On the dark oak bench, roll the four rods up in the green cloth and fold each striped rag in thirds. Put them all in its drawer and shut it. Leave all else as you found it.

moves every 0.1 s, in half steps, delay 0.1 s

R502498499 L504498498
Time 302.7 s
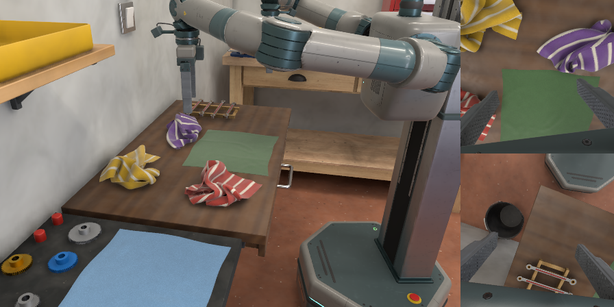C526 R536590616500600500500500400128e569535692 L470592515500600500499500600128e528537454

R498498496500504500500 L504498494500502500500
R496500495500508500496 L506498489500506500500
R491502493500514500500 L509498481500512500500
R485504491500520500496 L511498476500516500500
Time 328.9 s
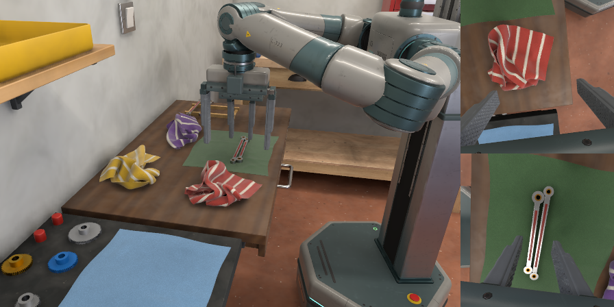C526 R508620517500600500402500520048e522541601 L503593446499600500598501479128e570546396

R477494559
R472494573500500500504
R467494586
R462494594500500500503
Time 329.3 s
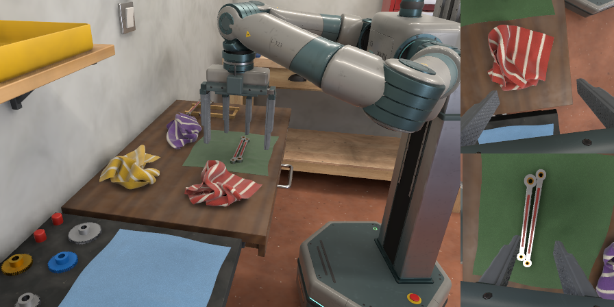C526 R504619527500600500402500520055e522541612 L503593446499600500598501479128e570546396

R459496604
R455496610500500500504
R454496617
R451496620500502500503
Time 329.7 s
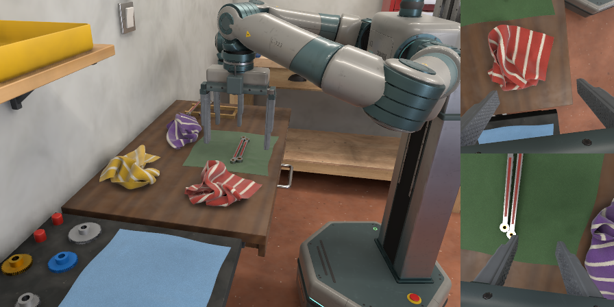C526 R497618542500600500402500520062e523541623 L503593446499600500598501479128e570546396

R450496623
R451496625500500500503e526500582
R451496625e525502576
R452496622501500502503
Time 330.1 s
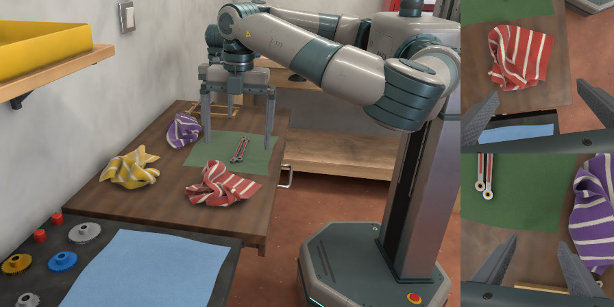C526 R488618564500600500402500521068e528542641 L503593446499600500598501479128e570546396

R454496617
R455498614
R458498607
R461498599500500500503
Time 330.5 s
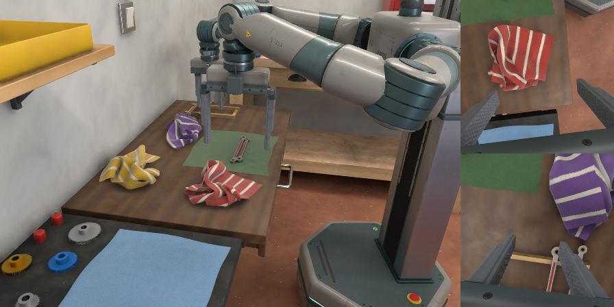C526 R479617584500600500402500521071e533543652 L503593446499600500598501479128e570546396

R467498586
R471496575
R477498559
R483498548
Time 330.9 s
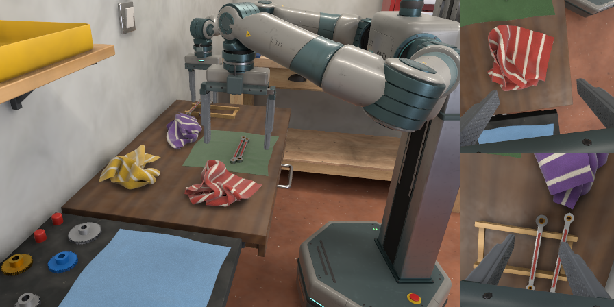C526 R474617596500600499402500521074e535544657 L503593446499600500598501479128e570546396

R489504535
R493510525
R497518519
R498524516
